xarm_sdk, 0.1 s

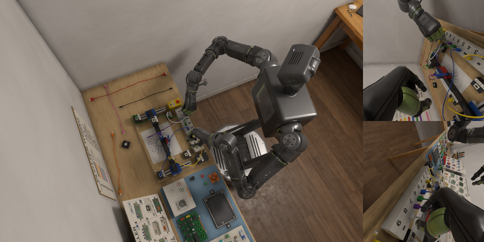R 472 -123 89, 57 12 -81, -24 97 -3, 8, tips 15 31 124, 15 65 125, 6 43 74, -10 41 65, -21 39 59. L 486 110 236, 64 17 -75, -26 96 0, 7, tips 15 -31 124, 15 -63 125, 6 -43 74, -10 -40 66, -21 -39 60. Base. Camera 627 468 1424, -9 -37 -92, -99 17 3
right.set_servo_cartesian([472.1, -123.3, 89.1, -177.9, 35.5, -164.8])
right.set_gripper_position(74)
right.move_thumb(14.8, 30.9, 124.3)
right.move_index(15.0, 65.1, 124.9)
right.move_middle(6.5, 43.4, 73.8)
right.move_ring(-9.9, 40.5, 65.2)
right.move_little(-21.5, 39.1, 58.8)
left.set_servo_cartesian([486.1, 110.1, 235.7, -179.8, 41.6, -164.5])
left.set_gripper_position(66)
left.move_thumb(15.1, -30.8, 123.9)
left.move_index(15.2, -63.1, 125.3)
left.move_middle(6.2, -43.3, 74.1)
left.move_ring(-9.6, -40.3, 65.8)
left.move_little(-21.4, -39.3, 59.6)
base.move(0.0, 0.0, 0.0)

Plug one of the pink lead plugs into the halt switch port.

right.set_servo_cartesian([461.6, -130.9, 119.2, -179.2, 36.0, -165.1])
right.set_gripper_position(62)
right.move_thumb(14.9, 31.2, 124.4)
right.move_index(15.0, 62.5, 125.1)
right.move_middle(6.4, 43.5, 73.3)
right.move_ring(-9.9, 40.6, 66.3)
right.move_little(-21.4, 39.3, 59.3)
left.set_servo_cartesian([485.7, 110.1, 235.7, -179.8, 41.5, -164.5])
left.set_gripper_position(69)
left.move_thumb(15.2, -30.9, 123.9)
left.move_index(14.9, -62.9, 125.2)
left.move_middle(6.1, -43.4, 74.3)
left.move_ring(-9.6, -39.5, 65.3)
left.move_little(-21.2, -39.4, 59.6)
